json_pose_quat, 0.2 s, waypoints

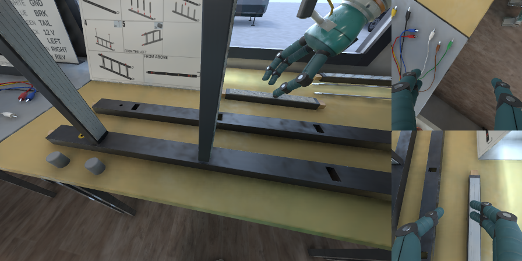R 423 -285 81, 17 44 -88, 94 -35 1, 48, tips 0 -33 146, 12 32 147, -12 32 147. L 428 478 162, 21 7 -98, -97 -9 -21, 126, tips 0 75 145, 12 -74 147, -12 -74 147. Base. Head -15 48. Camera 184 -20 241, 65 -17 -74, -26 -97 0
{"right": {"position": [0.423, -0.285, 0.081], "rotation": [0.137, -0.797, -0.552, -0.202], "gripper": 0.048, "thumb": [0.000, -0.033, 0.146], "index": [0.012, 0.032, 0.147], "middle": [-0.012, 0.032, 0.147]}, "left": {"position": [0.428, 0.478, 0.162], "rotation": [0.094, -0.735, 0.669, -0.055], "gripper": 0.126, "thumb": [0.000, 0.075, 0.145], "index": [0.012, -0.074, 0.147], "middle": [-0.012, -0.074, 0.147]}, "base": [0.000, 0.000, 0.000], "head": [-0.260, 0.836]}

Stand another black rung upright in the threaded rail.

{"right": {"position": [0.435, -0.301, 0.074], "rotation": [0.085, -0.824, -0.541, -0.144]}, "left": {"position": [0.427, 0.479, 0.162]}}
